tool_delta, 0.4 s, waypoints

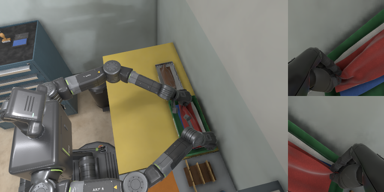R 258 985 301, 0 100 0, 98 0 22, 0, tips 14 40 124, 23 48 125, 4 47 125, -13 46 122, -28 49 109. L 182 998 534, 7 99 9, -97 9 -22, 0, tips 12 -42 124, 22 -52 126, 4 -48 125, -12 -47 122, -28 -49 109. Base. Camera 1037, -5 86 52, 100 6 0

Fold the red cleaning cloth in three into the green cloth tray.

R500500500t502516494i497490496m501497499r500500500l500500500 L500500503498500500500t504485494i498513496m500503499r500500500l501500500 B500500500
